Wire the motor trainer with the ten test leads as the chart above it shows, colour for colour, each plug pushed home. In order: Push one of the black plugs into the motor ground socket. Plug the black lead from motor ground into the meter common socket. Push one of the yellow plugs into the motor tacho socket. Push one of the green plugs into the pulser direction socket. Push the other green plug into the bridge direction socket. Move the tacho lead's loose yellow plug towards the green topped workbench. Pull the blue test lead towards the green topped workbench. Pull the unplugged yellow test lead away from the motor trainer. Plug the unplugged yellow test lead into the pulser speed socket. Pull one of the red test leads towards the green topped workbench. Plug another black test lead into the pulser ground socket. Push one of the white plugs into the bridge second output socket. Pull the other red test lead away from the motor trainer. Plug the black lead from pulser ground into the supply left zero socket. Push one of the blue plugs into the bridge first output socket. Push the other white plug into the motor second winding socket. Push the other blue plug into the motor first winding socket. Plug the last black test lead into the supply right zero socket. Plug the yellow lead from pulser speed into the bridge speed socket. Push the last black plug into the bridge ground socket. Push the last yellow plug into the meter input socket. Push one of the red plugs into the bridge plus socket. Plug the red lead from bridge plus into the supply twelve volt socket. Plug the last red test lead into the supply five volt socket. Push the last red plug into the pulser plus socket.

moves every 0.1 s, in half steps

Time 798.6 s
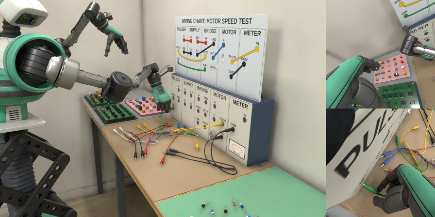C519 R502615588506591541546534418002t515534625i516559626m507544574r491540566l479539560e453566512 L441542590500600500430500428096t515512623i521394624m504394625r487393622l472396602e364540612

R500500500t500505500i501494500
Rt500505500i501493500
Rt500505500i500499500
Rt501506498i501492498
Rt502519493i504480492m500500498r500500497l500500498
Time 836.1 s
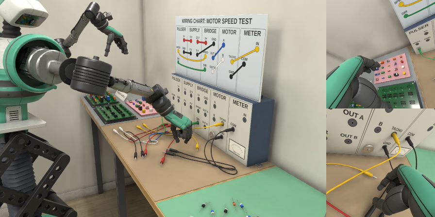C519 R519618497502599511597500477008t515531624i515563625m506544574r490540566l479540560e451540430 L440542590500600500430500428096t515512623i521394624m504394625r487393622l472396602e364540612

R562510486499494497500
R556504492
R536498498
hold
R500498500
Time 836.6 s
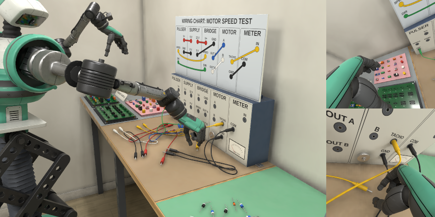C519 R530619495503599510598499480007t515531624i515563625m506544574r490540566l479540560e453542433 L441542590500600500430500428096t515512623i521394624m504394625r487393622l472396602e364540612

hold
hold
hold
R507502516
R513504533
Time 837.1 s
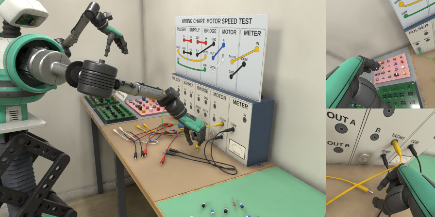C519 R530619497503599510598499480007t515531624i515563625m506544574r490540566l479540560e454542434 L440542590500600500430500428096t515512623i521394624m504394625r487393622l472396602e364540612

R518508548
R518512548e525516540
R513520536
R508526519
R501530505
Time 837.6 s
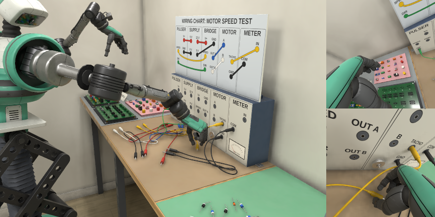C519 R534625505503599510598499480007t515531624i515563625m506544574r490540566l479540560e459547442 L441542590500600500430500428096t515512623i521394624m504394625r487393622l472396602e364540612

R501522503
R500512500i500499500
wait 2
Ri499499500
Rt500502500i500497500
Rt500505500i500495500
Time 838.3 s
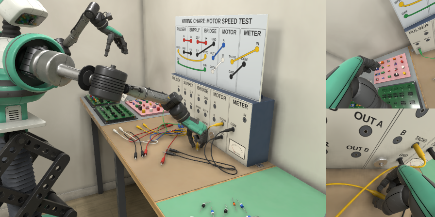C519 R534626506503599511598499480007t515531624i515562626m506544574r490540566l479540560e459548443 L440542590500600500430500428096t515512623i521394624m504394625r487393622l472396602e364540612

hold
Rt500505500i501494500
Rt500504500i501493500
Rt500501500i501492499
Rt500504499i501493498
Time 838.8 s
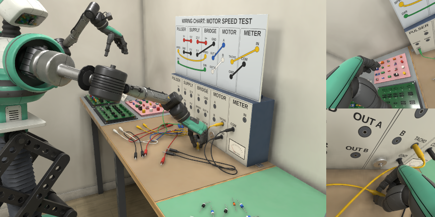C519 R534626506504599511598499480001t515535625i516559627m506544574r490540566l479540560e459547443 L440542590500600500430500428096t515512623i521394624m504394625r487393622l472396602e364540612

Rt501509497i502488496m500500498r500500497l500500498
Rt501511497i502488496m500500497
Rm500500497r500500497l501500497
Rm500500497r500500497
R497504501m500500497r500500497l501500498
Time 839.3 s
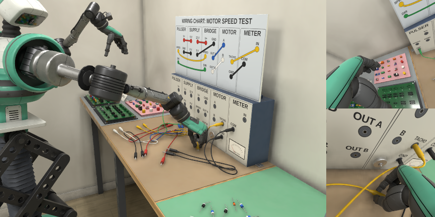C519 R534626506504599510598499480000t515537625i516558626m506544570r490540562l479540556e459547443 L440542590500600500430500428096t515512623i521394624m504394625r487393622l472396602e364540612

Rm500500497r500500497l500500498
hold
Rm500500497r500500497l500500498
hold
Rm500500497r500501498l500501498
Rt501510497i502487496m500500497r500501498
Rt501511497l500501498
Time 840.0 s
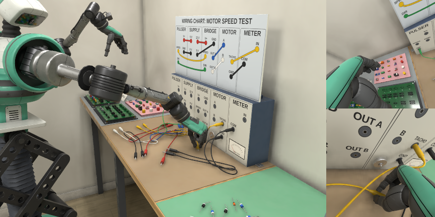C519 R534626506504599510598499480000t515537625i516558626m507544565r490541558l479540553e459548443 L440542590500600500430500428096t515512623i521394624m504394625r487393622l472396602e364540612

R497502501m500501498r500501499
Rr500501499l500501499
R497500501
R498496499
R498494499i502486495r499501499
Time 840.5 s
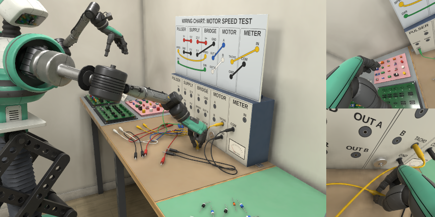C519 R534626506503599510598499480000t515537625i516558626m507545563r490542557l478542551e459547443 L441542590500600500430500428096t515512623i521394624m504394625r487393622l472396602e364540612

R500488500
R498482499
R490484485
R482490468500502500500
R476496458500504500500
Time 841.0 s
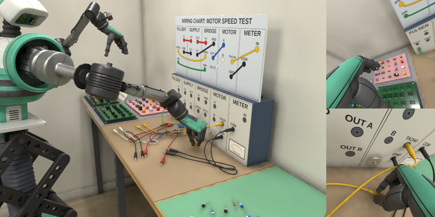C519 R532623503503599510598499479000t515536625i516557626m507545563r490542556l478542551e457545440 L441542590500600500430500428096t515512623i521394624m504394625r487393622l472396602e364540612

R473496459500504500500
R474496461502504501500
R474496461
R473498459499502502500
R473498459
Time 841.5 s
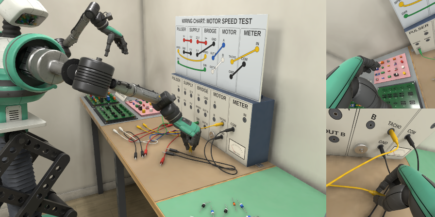C519 R525622491503599510597499477000t515536625i516557626m507545563r490542556l478542551e452540431 L441542590500600500430500428096t515512623i521394624m504394625r487393622l472396602e364540612

R475498460500502500500
R475498460500502500500
R474498461499502502500
R475498464499502502500
R484498476
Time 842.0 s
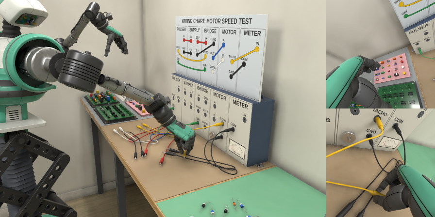C519 R519622483503599510597499475000t515536625i516557626m507545563r490542556l478542551e446535425 L441542590500600500430500428096t515512623i521394624m504394625r487393622l472396602e364540612

hold
hold
hold
hold
R499500497
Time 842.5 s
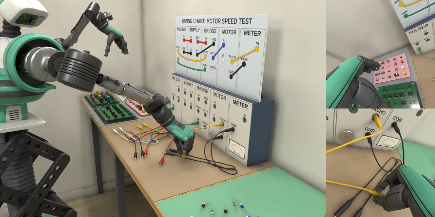C519 R518622481503599510597500475000t515536625i516557626m507545563r490542556l478542551e445535424 L441542590500600500430500428096t515512623i521394624m504394625r487393622l472396602e364540612

R495500485500496500500
R490500471500492500500
R488498462501488498500e473486479
R488498462501488498500
R488498462500488500500
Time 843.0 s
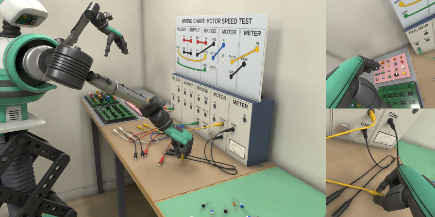C519 R516622474503599510598499483000t515536625i516557626m507545563r490542556l478542551e440532420 L440542590500600500430500428096t515512623i521394624m504394625r487393622l472396602e364540612

R488500462500488500500
R488500462502488501500
R488500462502488501500
R488500462500490500500
R487500464500492500500
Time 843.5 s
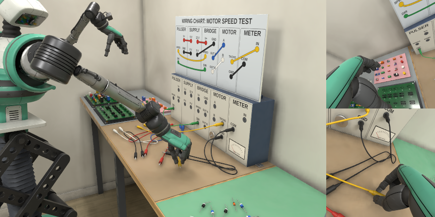C519 R513622465502599511600499492000t515536625i516557626m507545563r490542556l478542551e434527417 L441542590500600500430500428096t515512623i521394624m504394625r487393622l472396602e364540612

R487498464500494500500
R486498461500494500500
R485500463500492500500
R486500466
R493500477500496500500
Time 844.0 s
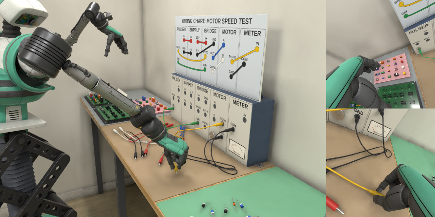C519 R509622455501599511600499498000t515536625i516557626m507545563r490542556l478542551e429522415 L440542590500600500430500428096t515512623i521394624m504394625r487393622l472396602e364540612

hold
hold
hold
hold
R492498486500504500500
